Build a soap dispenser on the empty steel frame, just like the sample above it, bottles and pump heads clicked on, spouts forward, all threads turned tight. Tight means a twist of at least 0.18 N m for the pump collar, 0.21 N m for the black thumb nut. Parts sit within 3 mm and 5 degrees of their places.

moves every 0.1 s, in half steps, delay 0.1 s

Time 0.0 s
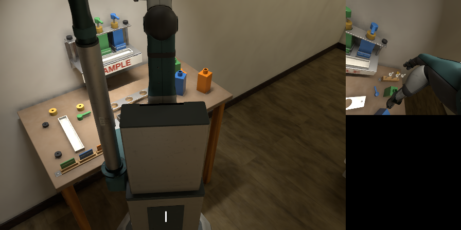C543 R480629547500600500493500600096t515488623i521606624m504606625e493580430

hold
R500496500
R500488500e500488500
R500476500e500474500
R500464500e500462500
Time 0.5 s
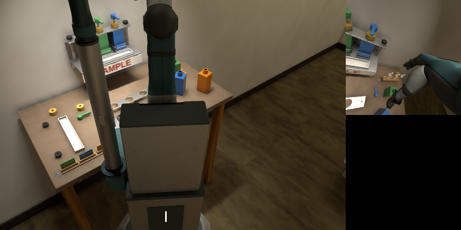C543 R480627547500600500493500600096t515488623i521606624m504606625e493579430

R500454500e500458500
R500444500e500458500
R500450500e500458500
R500458500e500458500
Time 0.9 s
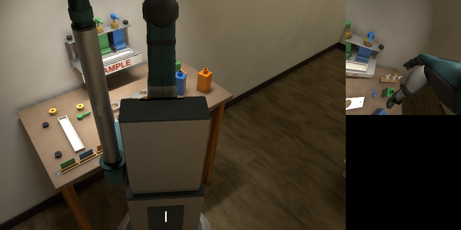C543 R480617547500600500493500600096t515488623i521606624m504606625e493571430

R500460500e500458500
R500460500e500458500
R502458499e500458500
R502458499e500458500
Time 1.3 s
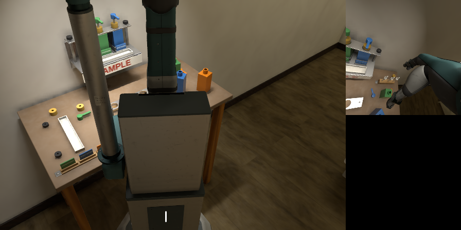C543 R480608547500600500493500600096t515488623i521606624m504606625e493562430

R500458500e500458500
R500460500e500458500
R500462500e500458500
R500460500e500458500
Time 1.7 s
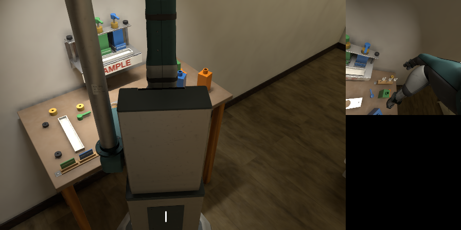C543 R480599546500600500493500600096t515488623i521606624m504606625e493552430

R500458500e500458500
R500460500e500458500
R500462500e500458500
R500470500e500458500
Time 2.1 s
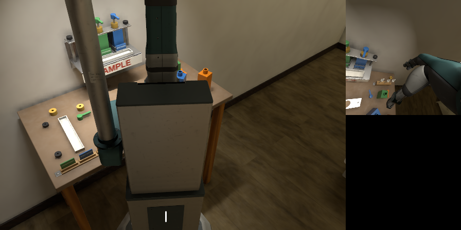C543 R480590546500600500493500600096t515488623i521606624m504606625e493543430

R500480500e500472500
hold
hold
hold
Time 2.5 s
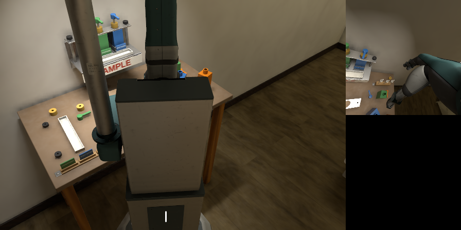C543 R480587546500600500493500600096t515488623i521606624m504606625e493537430

hold
R531510499500506500500t500508501i500493501m500492500
R564522497500514500500t500512501i500488501m500488500
R586532493500518500500t500513501i500486501m500488500
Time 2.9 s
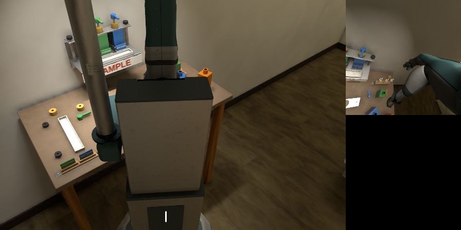C543 R484588546500600500496500600094t515492624i521601625m504602625e493538429

R595534489501518497500t500512500i500489500m500488500
R601536483501520497500t500512500i500489500m500488500
R602536478501522497500t500512500i500489500m500488500
R604536474499522498500t500512500i500489500m500488500
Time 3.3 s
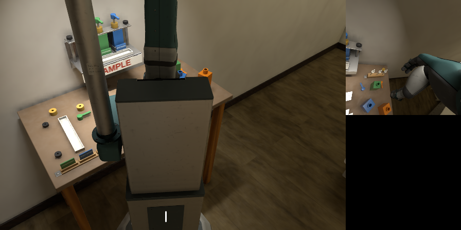C543 R504596544501600500511500599063t515508624i521585626m504586625e494537427

R602538470499522498500t500511500i500488500m500488500
R600538467501520497500t500510500i500488500m500488500
R598538461501520497500t500509500i500488500m500488500
R597538455499522498500t500509500i500494500m500495500
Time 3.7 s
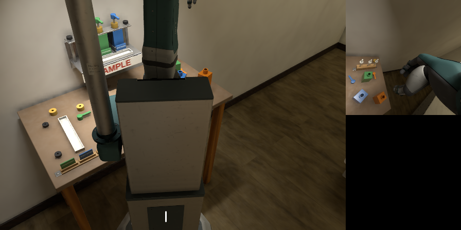C543 R524604537502600500526500597035t515521625i521571626m504571625e495537425

R597538452499522498500t500503500i500496500m500495500
R595538449498522497500t500504500
R592540444498522497500t501507498i500493498m500496499
R587540440501522497500t500502500i500499500m500499500
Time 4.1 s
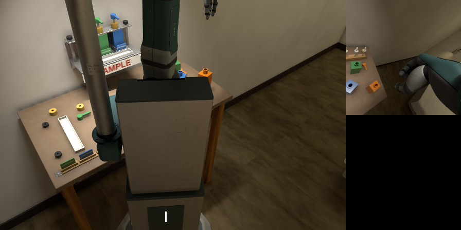C543 R543612527502600499542500591023t515527625i521565626m504565625e495537424

R585538436501522497500i500501500
R582538431498522497500
R580540428498522497500
R575542424499522498500
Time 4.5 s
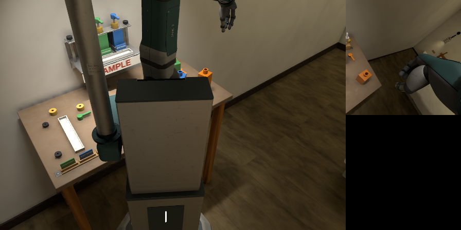C543 R559621514503600498556500583021t515528625i521564625m504564625e495537423

R573540420499524498500
R569540418499524498500
R564540414496522498500
R560542412496522498500
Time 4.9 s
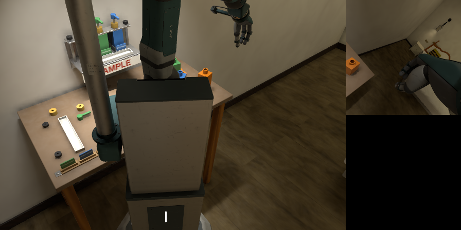C543 R573630498504600497570500572021t515528625i521565625m504564625e496537423

R556542410499524498500
R549542407499524498500
R545542403496524498500
R541542400496524498500
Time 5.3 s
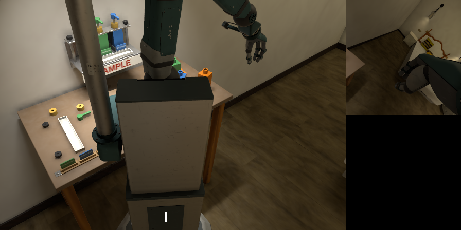C543 R583639480504600495581500559021t515528625i521565625m504564625e498537424

R536544401497524499500
R531544400497524499500
R527542397496524498500
R521542396496524498500
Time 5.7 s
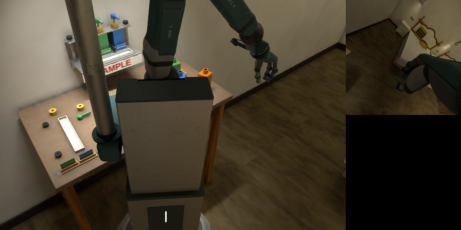C543 R590648460503600493590500543021t515528625i521565625m504564625e501538424

R514544396496524498500
R509546395497526499500
R504544395497526499500
R499542398497524499500
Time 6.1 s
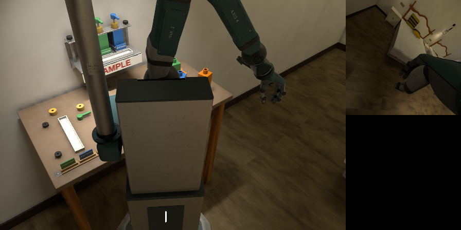C543 R593658439502600492597500526021t515528625i521565625m504564625e507538424

R494542402497524499500
R493534419497520499500
R493524440497514499500
R495516458497508499500
